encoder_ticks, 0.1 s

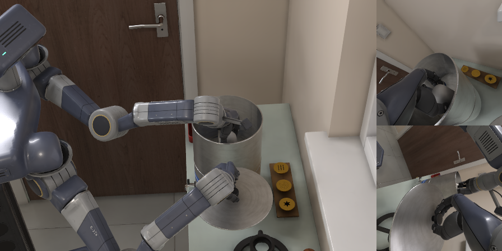R joints 60 64 -48 85 90 -93 -87, 528 -304 302, 50 2 -87, -4 100 0, 24, tips 15 27 124, 24 64 125, 6 66 125, -10 43 56, -22 41 51. L joints -50 83 32 29 -71 -99 73, 591 -101 294, 0 1 -100, -67 -74 -1, 44, tips 15 -16 125, 24 -76 125, 6 -75 125, -10 -40 66, -22 -39 60. Torso joints 554. Base. Camera 161 -1295 1569, 18 70 -69, 95 -30 -5
2735,2779,1504,3016,3077,990,1058,24,15,27,124,24,64,125,6,66,125,-10,43,56,-22,41,51,1478,2988,2411,2374,1239,922,2884,44,15,-16,125,24,-76,125,6,-75,125,-10,-40,66,-22,-39,60,554,0,0,2048

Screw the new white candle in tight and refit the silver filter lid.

2735,2781,1505,3017,3078,989,1060,9,14,42,120,23,61,124,5,57,121,-10,42,56,-21,41,51,1436,2924,2440,2546,1267,994,2655,27,15,-22,124,23,-75,125,6,-75,124,-10,-40,65,-21,-39,60,553,0,0,2048
